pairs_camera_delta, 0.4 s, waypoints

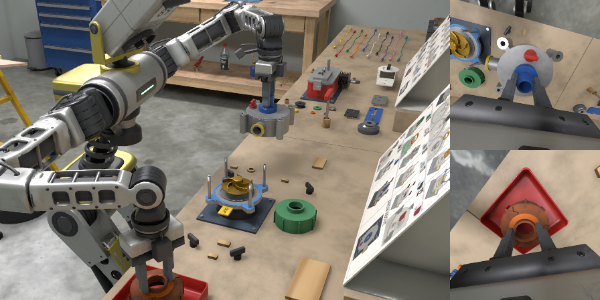R -134 252 943, 0 89 45, 80 -27 54, 43. L 124 -144 1397, 0 90 44, 39 -41 82, 31. Base. Camera 728, 0 -89 -45

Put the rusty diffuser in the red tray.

R: position x=+0 y=+18 z=+9 rotation rx=+0.0 ry=+0.1 rz=-0.1 grip=-10 | L: position x=-1 y=-2 z=-1 rotation rx=+0.0 ry=+0.0 rz=-0.1 grip=-10 | base forward=+0 left=+0 turn_left=+0.0
